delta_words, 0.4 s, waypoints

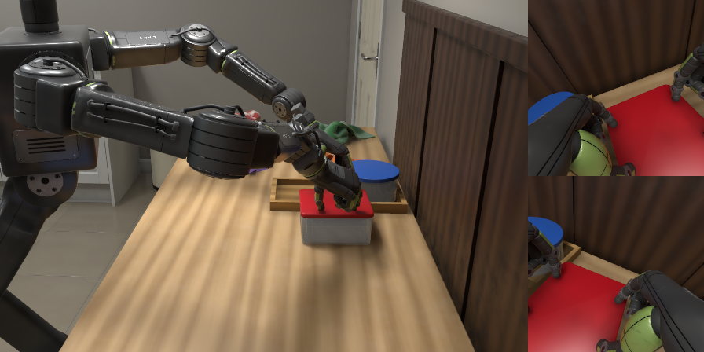R 160 498 1088, 1 92 38, 100 0 -3, 36, tips 15 12 124, 15 82 125, 6 43 75, -10 40 66, -22 39 60. L 163 498 1209, 0 93 -36, -100 1 3, 36, tips 16 -12 124, 15 -82 125, 6 -43 74, -10 -40 67, -22 -39 59. Base. Camera 591, 0 37 93, 100 0 0

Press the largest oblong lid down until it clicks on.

R left 2 down 8 away 1 tipnear 1 close 1t499500501i500500500m500500499r500501499l501500499 L left 1 down 7 tipaway 1 open 1t498500501i499500501r499500500l501500500 B501501500
